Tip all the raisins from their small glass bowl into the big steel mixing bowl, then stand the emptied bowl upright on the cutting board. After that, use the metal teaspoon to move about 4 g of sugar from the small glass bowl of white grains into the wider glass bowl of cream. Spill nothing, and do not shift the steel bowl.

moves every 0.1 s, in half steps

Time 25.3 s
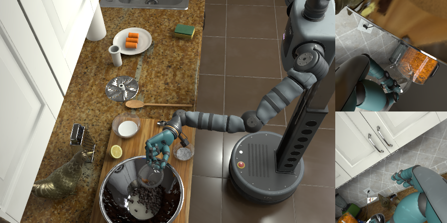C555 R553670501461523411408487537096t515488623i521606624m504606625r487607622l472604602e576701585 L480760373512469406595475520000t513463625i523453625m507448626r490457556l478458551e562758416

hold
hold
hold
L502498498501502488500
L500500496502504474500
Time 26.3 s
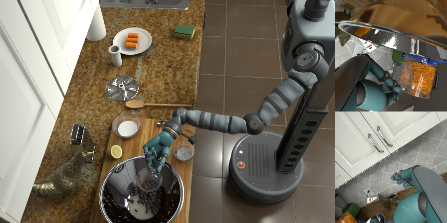C555 R553670501461523411408487537096t515488623i521606624m504606625r487607622l472604602e576701585 L477761371494472404579440513000t513463625i523453625m507448626r490457556l478458551e563756412

L497498492504506466500
L497498492504504466500
L498498494504504468500t506467485i496513494
L498496496504504472500
L500498496502504476500
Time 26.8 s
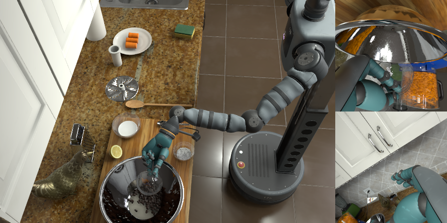C555 R553670501461523411408487537096t515488623i521606624m504606625r487607622l472604602e576701585 L476761369483479404560420508000t512463625i524453624m507448626r490457556l478458551e561752412

L500498500501502486500
hold
hold
L504498502
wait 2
Lt506469487i495511495m497514492
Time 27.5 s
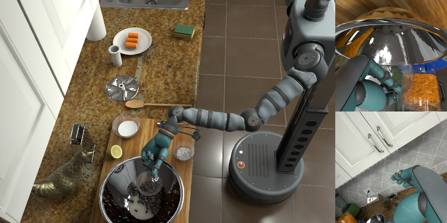C555 R553670501461523411408487537096t515488623i521606624m504606625r487607622l472604602e576701585 L475762368481480404554416506000t513463625i525454624m508448626r490457556l478458551e560751412

Lt505475490i496508496m498512494
Lt505479493i497506497m497510495
Lt504482494i498506497m497508496
Lt504484495i498504498m497507497
Lt503486496m499507497
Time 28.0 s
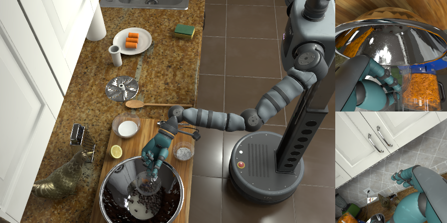C555 R553670501461523411408487537096t515488623i521606624m504606625r487607622l472604602e576701585 L475762368481480404554416506000t514463625i524451625m507448626r490457556l478458551e560751412

Lt503487496i498505498m499506497
hold
L504496502t502488497r500500501
Lt502489497i499505498m499505498r500501501l500500501
hold
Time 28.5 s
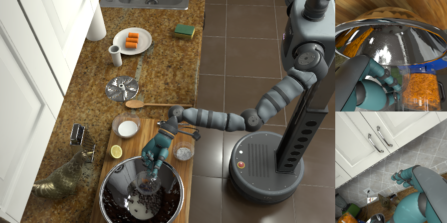C555 R553670501461523411408487537096t515488623i521606624m504606625r487607622l472604602e576701585 L475762368481480404554416507000t514464625i524451625m507448626r490457557l478458551e560751412

Lr500501501
Ll501501501
Lr500500501
L506496502506498504500t502482494i497508497m499508496r500500501l501501501
L508494501515492511500t504473489i495513494m499513493
L510492499523488517500t505466485i494516493m498516491
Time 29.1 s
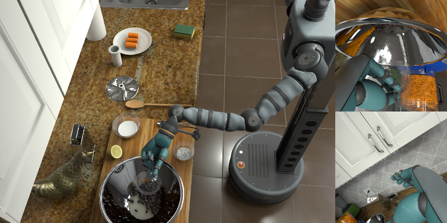C555 R553670501461523411408487537096t515488623i521606624m504606625r487607622l472604602e576701585 L475761368483483403556417504000t513463625i524451625m507448626r490458558l479459553e560750412

L510494497525486518500r500499499l500499499
L510492497527486520500m496514493r500499498
L510492497527486520500t506467485i495514493m497515492
L510492495527486520500m497516491l500500499
L510494495527486520500
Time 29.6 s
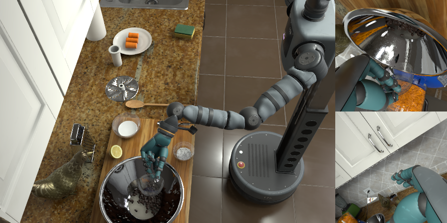C555 R553670501461523411408487537096t515488623i521606624m504606625r487607622l472604602e576701585 L478761366498509400572431492000t511463625i523453625m506448626r490457557l478459552e559748412

L512492495527486520500
L512492495525486520500
L512492495525486520500
L510492495527486520500t508467484
L512492495527486520500
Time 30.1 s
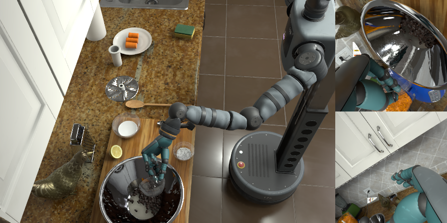C555 R553670501461523411408487537096t515488623i521606624m504606625r487607622l472604602e576701585 L480761365507535407585449487000t511463625i523453625m506448626r490457556l478459551e559746411

L512494495527486520500
L512494495527486520500
L512494493527486520500
L512496493527486520500
L514498495527486520500
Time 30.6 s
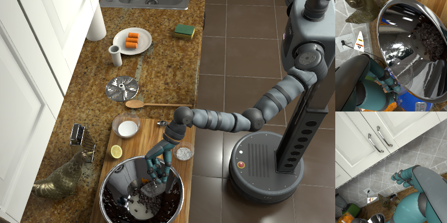C555 R553670501461523411408487537096t515488623i521606624m504606625r487607622l472604602e576701585 L482761363509560421595470488000t511462625i523452625m506448626r490457556l478459551e560745409

L514498495525486520500
L514498493525486520500
L512500493527486520500
L514502493527486518500
L514502493527486518500
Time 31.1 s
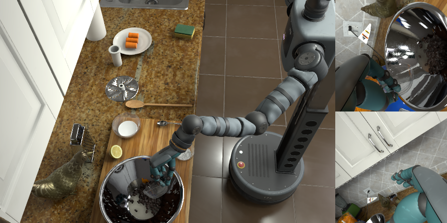C555 R553670501461523411408487537096t515488623i521606624m504606625r487607622l472604602e576701586 L485762362506578438599488495000t511462625i523452625m506448626r490457556l478459551e563746406

L514502493527486520500t509468485i495515492m498517490
L514502493527486520500e513504487
L513500491527484520500
L514502493527484520500
L514504493527486520500
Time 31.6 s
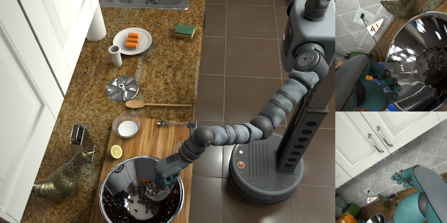C555 R553670501461523411408487537096t515488623i521606624m504606625r487607622l472604602e576701586 L487764360496593464599509510000t512462625i523452625m507448626r490457556l478459551e567749403

L514502497525486520500
L510502503525486520500
L505504520525486518500
L497504540523486517500
L486506565519486513500
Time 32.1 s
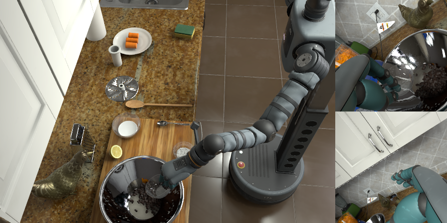C555 R553670501461523411408487537096t515488623i521606624m504606625r487607622l472604602e577701586 L488765364481597486594522527000t512462625i524452625m507448626r490457556l478459551e570755404

L480504586513486509500
L474502598511488507500
L473504602508490505500
L471502600508490505500
L473502600509490507500
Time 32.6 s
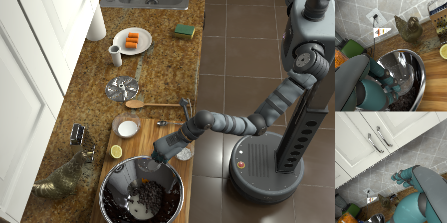C555 R553670501461523411408487537096t515488623i521606624m504606625r487607622l472604602e576701586 L480767390476597493588525540000t512462625i524452625m507448626r490457556l478459551e566764417

L472502598509490507500
L474504594508490505500
L479500580508492505500t510468485i495516492
L486500559506496504500
L492500535502498502500
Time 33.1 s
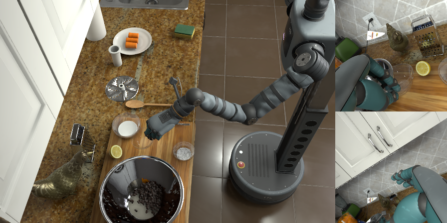C555 R553670501461523411408487537096t515488623i521606624m504606625r487607622l472604602e576701585 L472768412471596498583526549000t512462625i523452625m507448626r490457556l478459551e562767430

hold
hold
hold
hold
hold
L502500500
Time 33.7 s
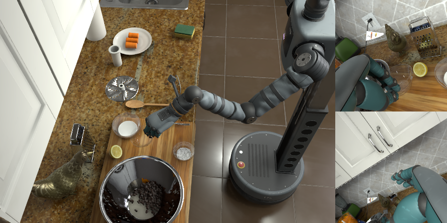C555 R553670501461523411408487537096t515488623i521606624m504606625r487607622l472604602e576701585 L472768414471596498583526549000t512462625i522451625m507449626r490457556l478459551e561767431

hold
hold
hold
L506514502497494514500
L508532505494488524500
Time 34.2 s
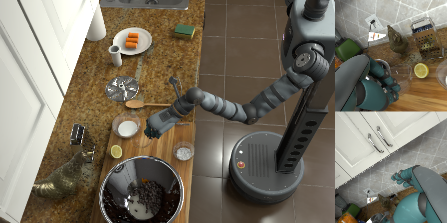C555 R553670501461523411408487537096t515488623i521606624m504606625r487607622l472604602e576701585 L472770413467594497581530550000t512462625i522451625m507449626r490457556l478459551e563769431

L511548507492486527500
L508558505492488525500
L506572504495494516500
L502578502
L502572500
